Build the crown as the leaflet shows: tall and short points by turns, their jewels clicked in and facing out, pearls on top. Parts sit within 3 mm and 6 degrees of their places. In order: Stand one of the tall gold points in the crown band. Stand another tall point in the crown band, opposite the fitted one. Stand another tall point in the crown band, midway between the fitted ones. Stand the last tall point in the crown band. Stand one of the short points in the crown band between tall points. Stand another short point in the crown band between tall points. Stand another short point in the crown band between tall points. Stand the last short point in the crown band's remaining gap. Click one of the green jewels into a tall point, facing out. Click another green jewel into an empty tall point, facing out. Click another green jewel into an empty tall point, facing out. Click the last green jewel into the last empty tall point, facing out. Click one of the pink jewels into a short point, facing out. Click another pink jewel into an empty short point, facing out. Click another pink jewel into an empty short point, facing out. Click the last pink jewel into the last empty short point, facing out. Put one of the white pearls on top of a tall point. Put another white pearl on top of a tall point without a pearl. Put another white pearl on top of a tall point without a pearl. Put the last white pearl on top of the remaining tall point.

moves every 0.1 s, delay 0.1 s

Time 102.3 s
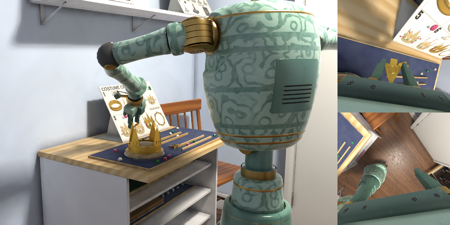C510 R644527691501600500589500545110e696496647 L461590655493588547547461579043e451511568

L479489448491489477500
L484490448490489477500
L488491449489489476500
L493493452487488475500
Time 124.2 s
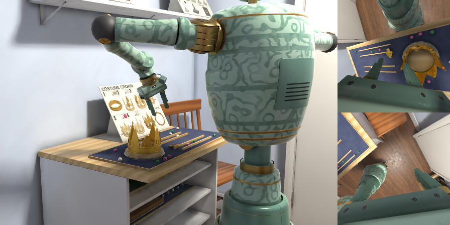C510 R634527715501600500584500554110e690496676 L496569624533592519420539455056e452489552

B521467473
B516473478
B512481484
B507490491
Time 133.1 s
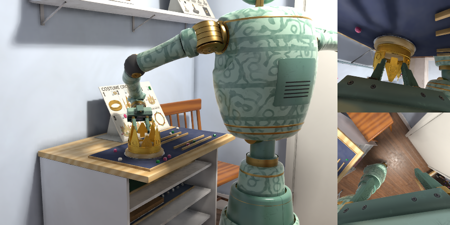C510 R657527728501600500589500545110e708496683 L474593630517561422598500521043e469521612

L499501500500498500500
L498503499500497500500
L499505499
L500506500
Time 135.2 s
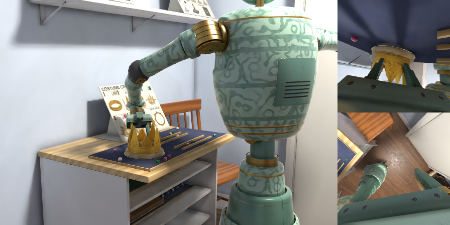C510 R657527728501600500589500545110e708496683 L473601630519560422597500524053e473527614

L500498500
L499494506501500500500
L499489515502500500500
L503486528507500503500
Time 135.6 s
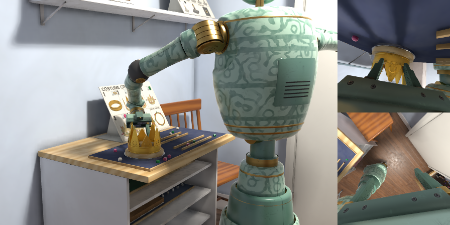C510 R657527728501600500589500545110e708496683 L473600631519561423597500524053e473526614

L508485538513499506474
L514489541518499509500
L518493540522499510500
L519495538524499510500
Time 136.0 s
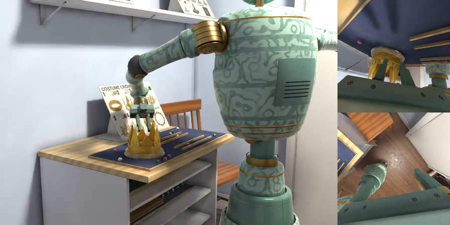C510 R657527728501600500589499545110e708496683 L478594648512578438597505525027e471521616

L519497537525498510500
L519499537525498510500
L518499535525498510500
L518499534526498510500
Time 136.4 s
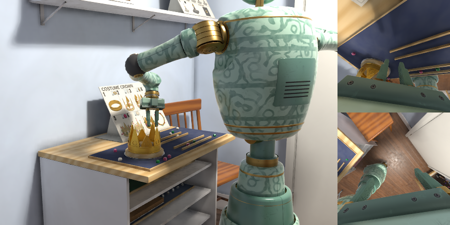C510 R657527728501600500589500545110e708496683 L486593665499596471595510530027e470521613

L518500534527498510500
L519502534527498509500
L519503534526498509500e505511499
L518503535526498509500
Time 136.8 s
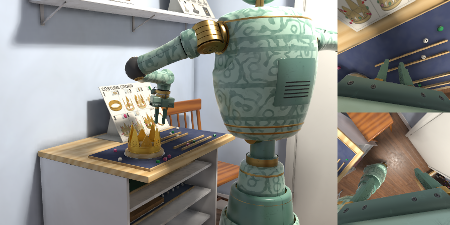C510 R657527728501600500589500545110e708496683 L494593680485598510592510537027e471525611

L518504535526499509500
L519505536527499509500
L520506537527498508500
L519507536525499507500
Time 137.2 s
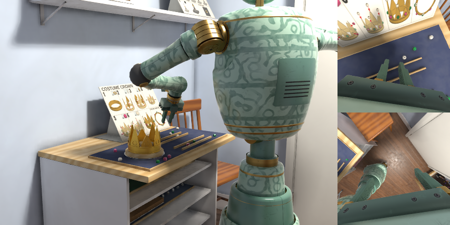C510 R657527728501600500589500545110e708496683 L500594694473587541590507542027e475532613

L518508534522499507500
L514510528519500506500
L510511522514500504500
L504512514508500503500
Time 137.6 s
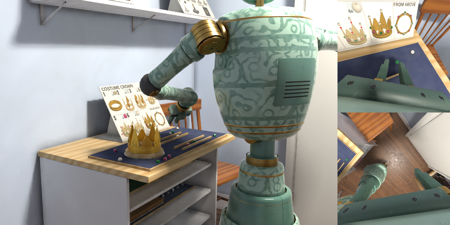C510 R657527728501600500589499545110e708496683 L508597709465566566589501546027e485541617

L501511508
L500508502
hold
hold
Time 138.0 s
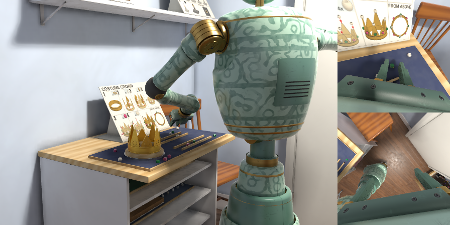C510 R657527728501600500589499545110e708496683 L509601714463560571589500546027e490544620

hold
hold
L499503502501500500500
L498506503
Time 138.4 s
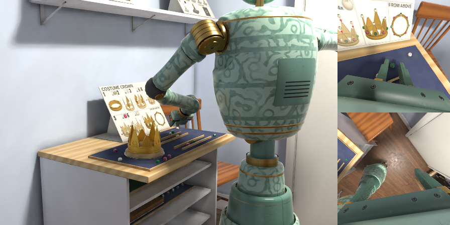C510 R657527728501600500589500545110e708496683 L509602714464560571589500546027e490544620

L497509504
L497511506
L497512506
L498511504
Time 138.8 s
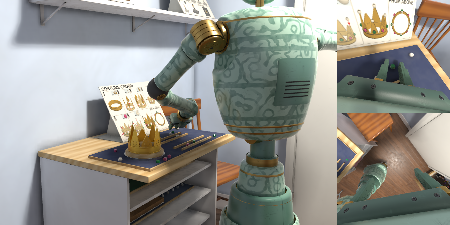C510 R657527728501600500589499545110e708496683 L508606716463560571589500546027e492545621

L499508503
L499504502
L499501500
hold
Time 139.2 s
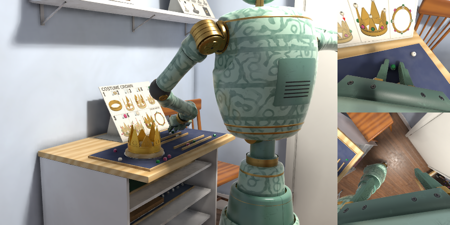C510 R657527728501600500589500545110e708496683 L507610718463560571589500546027e494546622

L500500500500500500473
hold
hold
hold
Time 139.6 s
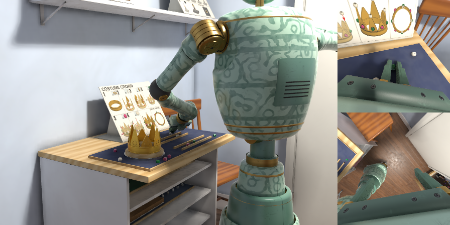C510 R657527728501600500589500545110e708496683 L507610718463560571589500546014e494546622

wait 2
L499491499
L498482496499500499500
L491477485496499495500
L483476473492498490500
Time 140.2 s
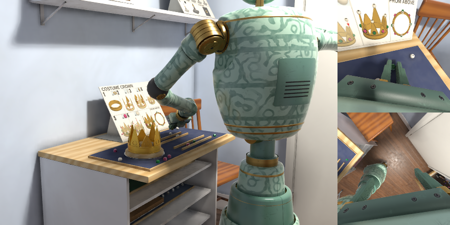C510 R657527728501600500589500545110e708496683 L506605716464561570589499546014e491544621

L476479463488498486500e460472474
L473484458486497483500e461468471
L472487456485496482500
L473489456484496482500
